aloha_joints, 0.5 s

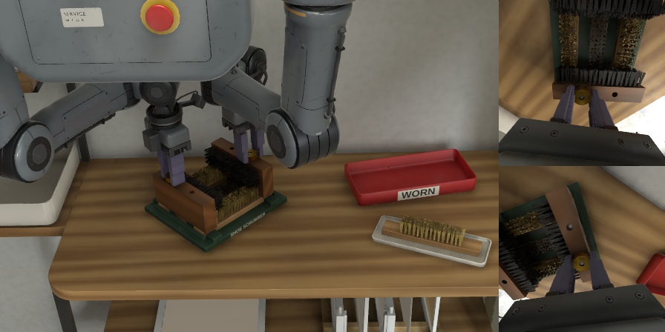R joints 3 -2 -33 86 66 -90 108, 388 -106 113, 0 0 -100, 64 -77 0, 28. L joints -3 0 -22 94 -69 -92 -139, 309 45 114, 0 0 -100, -77 -63 0, 28. Torso joints 605. Base. Camera -925 -237 985, 82 8 -57, 7 -100 -5
[-0.058, -0.008, -0.388, 1.633, -1.209, -1.600, -2.429, 0.29, 0.057, -0.030, -0.582, 1.510, 1.148, -1.578, 1.886, 0.30, 0.605, 0.000, 0.000, 0.000]

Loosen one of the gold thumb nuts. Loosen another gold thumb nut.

[-0.100, 0.028, -0.438, 1.689, -0.893, -1.593, -1.993, 0.00, 0.012, 0.008, -0.551, 1.577, 0.823, -1.590, 1.476, 0.00, 0.605, 0.000, 0.000, 0.000]
